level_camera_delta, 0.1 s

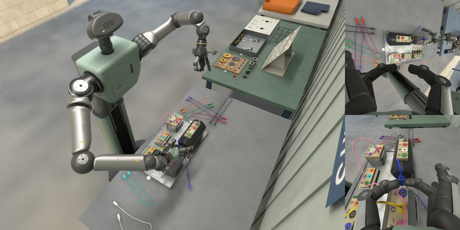R -2 1088 711, 42 51 75, 88 -3 -47, 6, tips 0 -14 129, 23 77 146, 0 10 131, -23 77 145. L 131 833 1074, -9 83 -56, -53 -52 -68, 22, tips 0 21 129, 23 -103 129, 0 -19 130, -23 -100 132. Base. Camera 1247, -3 75 66, 100 4 0

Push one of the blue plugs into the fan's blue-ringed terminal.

R498503495504500498494t500507496i500499499m500489494r500500501 L500500500500500500501t500500500i500501500m500500500r500496496 B500500500
